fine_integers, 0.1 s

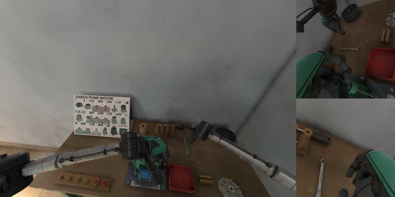R 509 -198 145, 0 0 -100, 94 -34 0, 12, tips 17 28 106, 17 66 108, 6 43 74, -10 40 66, -21 39 60. L 332 -4 215, 1 -1 -100, -70 71 -1, 0, tips 12 -38 106, 26 -52 108, 7 -45 70, -10 -41 62, -22 -40 56. Base. Camera 97 10 693, 82 9 -57, 11 -99 0
50872,-19848,14455,25718,17989,43,1209,1712,2758,10647,1734,6616,10760,635,4319,7419,-1008,4013,6594,-2102,3944,5958,33212,-383,21492,-11944,28974,-139,0,1249,-3769,10648,2575,-5246,10839,651,-4456,7024,-980,-4090,6197,-2153,-4034,5562,0,0,0

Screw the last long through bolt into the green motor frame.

50939,-19882,14406,25724,17993,35,1232,1645,2789,10639,1703,6634,10796,633,4328,7438,-1011,4011,6591,-2073,3946,5972,33395,-367,21355,-11956,28962,-104,0,800,-3519,10543,2792,-5741,10841,648,-4456,6990,-982,-4089,6212,-2125,-4037,5563,-10,-18,-3
